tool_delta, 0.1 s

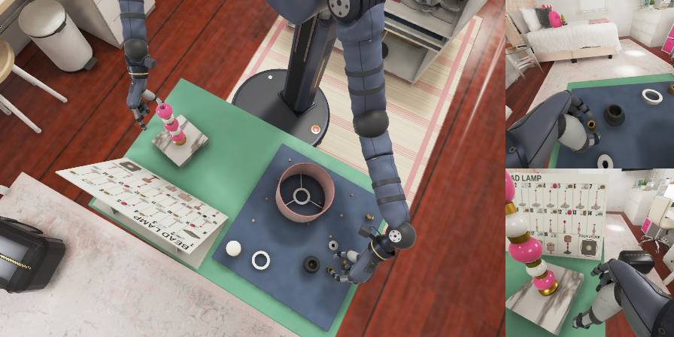R -334 1012 502, 44 82 -37, -64 0 -77, 59, tips 15 -4 125, 15 97 125, 6 43 75, -10 41 66, -22 39 59. L 253 1010 13, -49 86 13, 25 0 97, 18, tips 15 -23 125, 15 -70 126, 6 -43 75, -10 -40 66, -22 -39 59. Base. Camera 1081, 0 95 30, 100 0 0

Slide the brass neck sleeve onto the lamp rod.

R500500500500500500499t500500500i500499500m500500500r500500500l500500500 L497495506500500500499t500500500i500500500m500500500r500500500l500499499 B500500500
